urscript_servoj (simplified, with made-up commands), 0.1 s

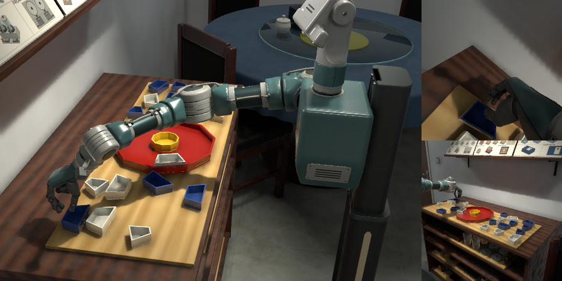R joints 79 -1 -83 56 45 -69 61, 696 133 67, 0 0 -100, 100 3 0, 14, tips 15 33 124, 24 62 126, 6 61 125, -10 40 66, -22 39 59. Torso joints 655. Base. Camera 174 1240 944, 11 -86 -49, -99 -14 3
servoj([1.3733, -0.0151, -1.4506, 0.9768, 0.7806, -1.2013, 1.0661])
rq_move(218)
set_thumb([0.015, 0.033, 0.124])
set_index([0.024, 0.062, 0.126])
set_middle([0.006, 0.061, 0.125])
set_ring([-0.010, 0.040, 0.066])
set_little([-0.022, 0.039, 0.059])
set_torso([0.655])
set_base([0.000, 0.000, 0.0000])

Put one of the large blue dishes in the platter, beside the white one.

servoj([1.3695, -0.0145, -1.4510, 0.9701, 0.7789, -1.1935, 1.0623])
rq_move(216)
set_thumb([0.015, 0.032, 0.124])
set_little([-0.021, 0.039, 0.059])
